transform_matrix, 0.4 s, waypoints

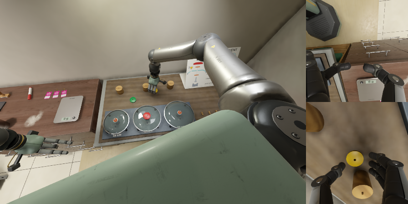R 609 -242 50, 1 0 -100, -70 71 0, 58, tips 0 -39 145, 23 37 147, 0 37 147, -23 38 147. L 383 442 157, 0 0 -100, 42 91 0, 27, tips 0 23 129, 23 -102 130, 0 -21 130, -23 -103 129. Base. Camera 116 -25 735, 47 -20 -86, -38 -92 0
right matrix: -0.713 -0.701 0.007 0.609 -0.701 0.713 0.002 -0.242 -0.007 -0.003 -1.000 0.050; gripper: 0.058; thumb: 0.000 -0.039 0.145; index: 0.023 0.037 0.147; middle: 0.000 0.037 0.147; ring: -0.023 0.038 0.147
left matrix: -0.908 0.418 0.005 0.383 0.418 0.908 0.002 0.442 -0.004 0.004 -1.000 0.157; gripper: 0.027; thumb: 0.000 0.023 0.129; index: 0.023 -0.102 0.130; middle: 0.000 -0.021 0.130; ring: -0.023 -0.103 0.129
base: 0.000 0.000 0.000

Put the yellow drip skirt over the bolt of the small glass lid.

right matrix: -0.713 -0.701 0.007 0.611 -0.701 0.713 0.002 -0.247 -0.006 -0.003 -1.000 0.025; gripper: 0.059; index: 0.023 0.038 0.147; middle: 0.000 0.038 0.147
left matrix: -0.908 0.418 0.005 0.383 0.418 0.908 0.001 0.442 -0.004 0.003 -1.000 0.157; index: 0.023 -0.103 0.129; middle: 0.000 -0.022 0.130; ring: -0.023 -0.102 0.129
